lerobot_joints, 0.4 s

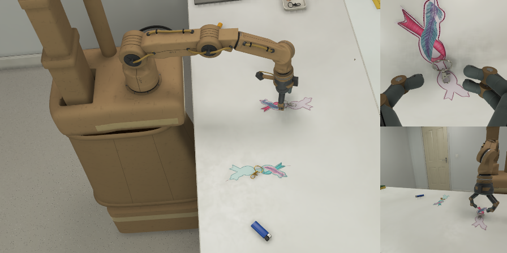R joints 7 73 37 -21 76 -98, 515 -58 28, 10 -1 -100, 35 94 2, 44, tips 0 -30 108, 10 28 109, -10 28 109. Torso joints 372. Camera 285 -999 1310, -5 56 -83, 100 -4 -9
{"j1.pos": 7.4, "j2.pos": 73.4, "j3.pos": 36.8, "j4.pos": -21.2, "j5.pos": 75.7, "j6.pos": -98.1, "grip.pos": 41, "thumb_x.pos": 0.0, "thumb_y.pos": -29.8, "thumb_z.pos": 108.0, "index_x.pos": 9.7, "index_y.pos": 28.5, "index_z.pos": 109.3, "middle_x.pos": -9.7, "middle_y.pos": 28.4, "middle_z.pos": 108.9, "t1.pos": 371.9}

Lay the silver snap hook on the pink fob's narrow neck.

{"j1.pos": 7.4, "j2.pos": 47.1, "j3.pos": 66.6, "j4.pos": -20.7, "j5.pos": 73.9, "j6.pos": -97.4, "grip.pos": 42, "thumb_x.pos": 0.0, "thumb_y.pos": -30.5, "thumb_z.pos": 108.0, "index_x.pos": 9.7, "index_y.pos": 28.8, "index_z.pos": 109.2, "middle_x.pos": -9.7, "middle_y.pos": 28.5, "middle_z.pos": 108.9, "t1.pos": 371.9}
